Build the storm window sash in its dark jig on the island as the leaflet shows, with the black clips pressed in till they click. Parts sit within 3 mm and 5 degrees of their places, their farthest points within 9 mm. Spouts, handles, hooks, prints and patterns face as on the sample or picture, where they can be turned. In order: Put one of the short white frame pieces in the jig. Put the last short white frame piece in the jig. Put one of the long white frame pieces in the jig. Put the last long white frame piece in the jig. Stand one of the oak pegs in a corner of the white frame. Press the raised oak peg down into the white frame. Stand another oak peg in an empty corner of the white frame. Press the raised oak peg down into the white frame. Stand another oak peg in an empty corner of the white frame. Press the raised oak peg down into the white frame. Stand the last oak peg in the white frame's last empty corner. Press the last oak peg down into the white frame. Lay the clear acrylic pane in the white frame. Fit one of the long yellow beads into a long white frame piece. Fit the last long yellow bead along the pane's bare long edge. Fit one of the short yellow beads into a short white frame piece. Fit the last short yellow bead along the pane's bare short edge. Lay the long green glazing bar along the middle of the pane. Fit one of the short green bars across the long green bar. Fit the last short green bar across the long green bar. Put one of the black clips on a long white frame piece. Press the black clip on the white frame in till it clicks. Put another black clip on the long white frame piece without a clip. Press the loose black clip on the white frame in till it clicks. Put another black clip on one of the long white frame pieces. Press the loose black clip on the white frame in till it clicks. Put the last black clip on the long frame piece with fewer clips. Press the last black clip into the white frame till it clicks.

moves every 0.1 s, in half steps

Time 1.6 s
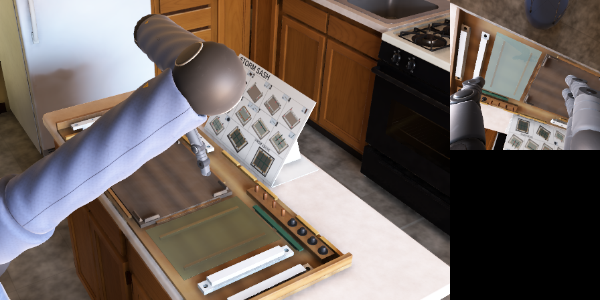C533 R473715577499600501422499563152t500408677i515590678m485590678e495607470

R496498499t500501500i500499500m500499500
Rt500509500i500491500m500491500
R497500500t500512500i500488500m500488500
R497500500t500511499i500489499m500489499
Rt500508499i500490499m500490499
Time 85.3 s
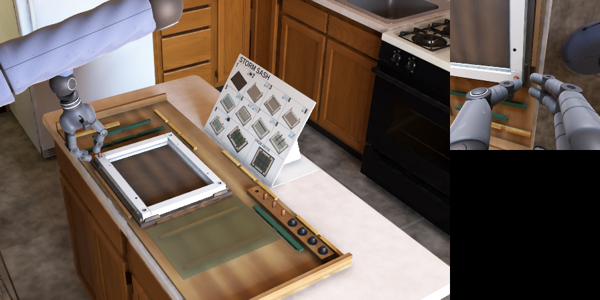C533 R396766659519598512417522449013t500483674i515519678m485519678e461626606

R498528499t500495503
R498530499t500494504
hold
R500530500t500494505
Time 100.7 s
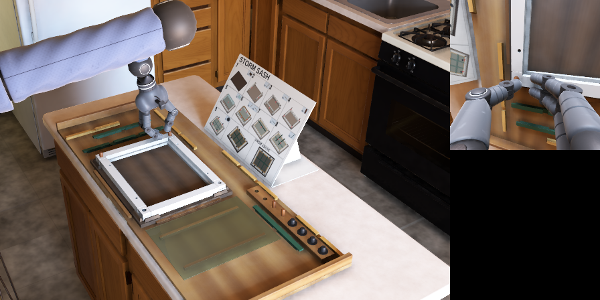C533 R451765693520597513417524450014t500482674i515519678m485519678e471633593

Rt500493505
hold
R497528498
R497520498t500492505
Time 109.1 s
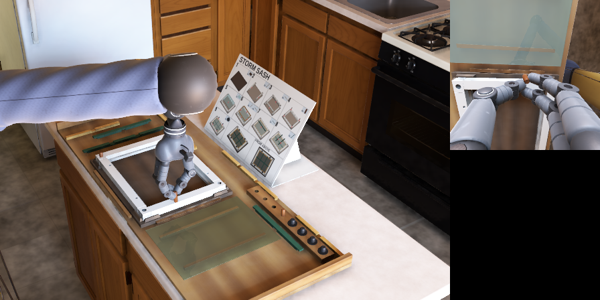C533 R468758598496600494415494448000t500491675i515515678m485503675e483627506

R391498490495500504500e504506518
R404502492e504506518
R423508493498500503500
R454514496
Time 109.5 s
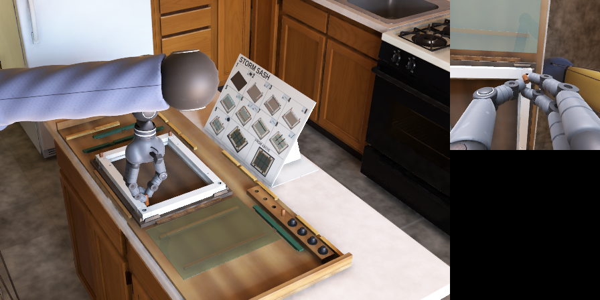C533 R447759595495599491415491448000t500491675i515515678m485503675e484628511

R478520499
Rt500512495i500482493
R499502502
hold
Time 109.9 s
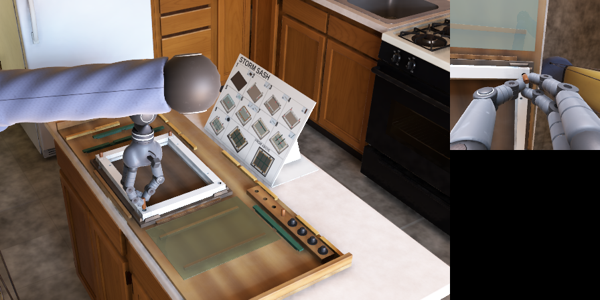C533 R446762595494599491415490449000t500490676i515514678m485503675e484630513

hold
hold
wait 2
R496502502499500502500
R498508503
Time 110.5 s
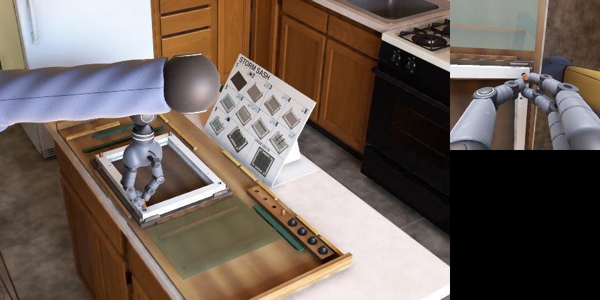C533 R446762595494599491415490449000t500490676i515514678m485503675e484631513

R498510503
R496510502
R494510501
R496510499i500482492m500495498
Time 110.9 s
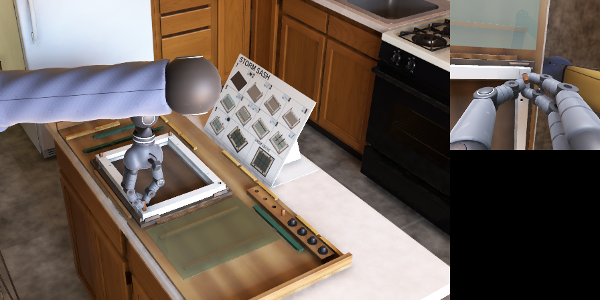C533 R445765596493599490415489449000t500491676i515514678m485503675e485632514

hold
hold
hold
Rt500506498i500491497m500497499
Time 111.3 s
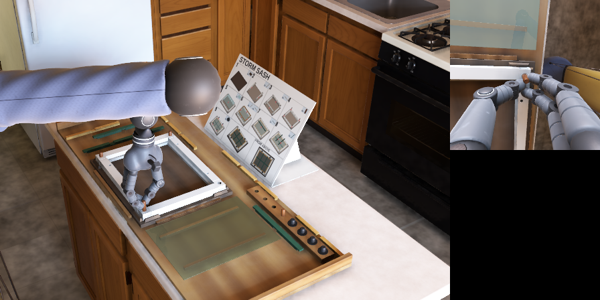C533 R445765596493599490415489449000t500491675i515514678m485503675e485633514

Rt500500501i500499500m500500499
Rt500498500i500501500m500502500
R497502500t500497500i500502500m500503500
Rt500496499i500503499m500504500
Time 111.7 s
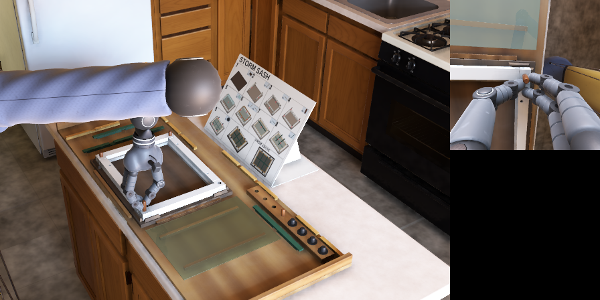C533 R446766596493599490415489449000t500489676i515516678m485504675e485633514

Rt500492500i500506500m500510501
Rt500493500i500506500m500511502
Rt500495501i500502500m500510502
Ri500498500m500506502
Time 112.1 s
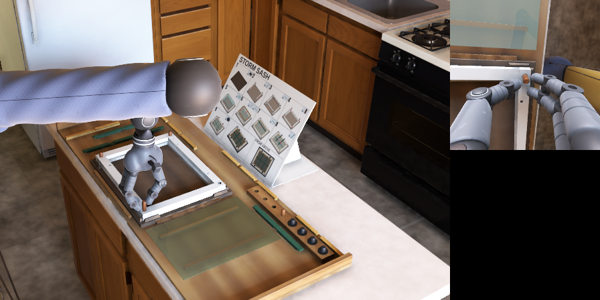C533 R446766596493599490415489449015t500481676i515522678m485515677e485633514

hold
R497492500t500499500m500502501
R497480500
R494470498502500497500
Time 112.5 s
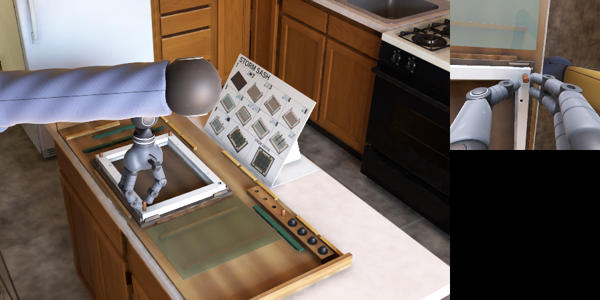C533 R446764596493599491415489449016t500480677i515519678m485518678e485632513

R489464492507500490500e492478470
R483472483513500482500
R477486478519500477500
R475496477521500475500
